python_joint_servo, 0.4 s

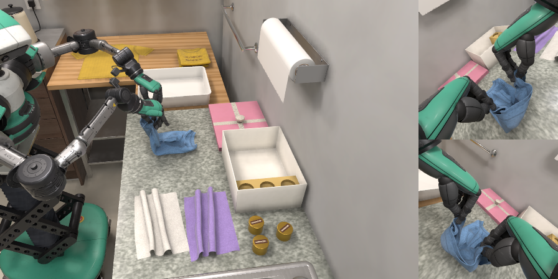R joints 91 45 -74 106 68 -63 44, 553 -48 152, 1 20 -98, 92 38 8, 0, tips 16 40 124, 22 50 125, 3 48 126, -12 47 122, -28 86 110. L joints 96 45 -81 106 71 -60 46, 549 47 149, -1 -19 -98, -92 38 -7, 0, tips 12 -56 119, 22 -47 124, 2 -49 127, -13 -47 122, -28 -49 109. Torso joints 230. Base. Camera 621 -1054 890, 11 76 -64, 99 -14 0
right.servo_j([1.582, 0.777, -1.291, 1.853, 1.191, -1.106, 0.773])
right.gripper.move(0.000)
right.move_thumb(0.016, 0.040, 0.124)
right.move_index(0.022, 0.050, 0.125)
right.move_middle(0.003, 0.048, 0.126)
right.move_ring(-0.012, 0.047, 0.122)
right.move_little(-0.028, 0.086, 0.110)
left.servo_j([1.684, 0.790, -1.415, 1.856, 1.245, -1.052, 0.801])
left.gripper.move(0.000)
left.move_thumb(0.012, -0.056, 0.119)
left.move_index(0.022, -0.047, 0.124)
left.move_middle(0.002, -0.049, 0.127)
left.move_ring(-0.013, -0.047, 0.122)
left.move_little(-0.028, -0.049, 0.109)
torso.move(0.230)
base.move(0.000, 0.000, 0.000)

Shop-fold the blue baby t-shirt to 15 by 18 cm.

right.servo_j([1.606, 0.651, -1.319, 1.608, 1.281, -1.130, 0.628])
right.move_thumb(0.021, 0.081, 0.098)
right.move_index(0.017, 0.023, 0.111)
right.move_middle(0.006, 0.034, 0.117)
right.move_little(-0.028, 0.088, 0.109)
left.servo_j([1.674, 0.669, -1.417, 1.614, 1.342, -1.078, 0.639])
left.move_thumb(0.021, -0.084, 0.099)
left.move_index(0.018, -0.024, 0.111)
left.move_middle(0.006, -0.034, 0.118)
left.move_ring(-0.013, -0.048, 0.122)
torso.move(0.231)
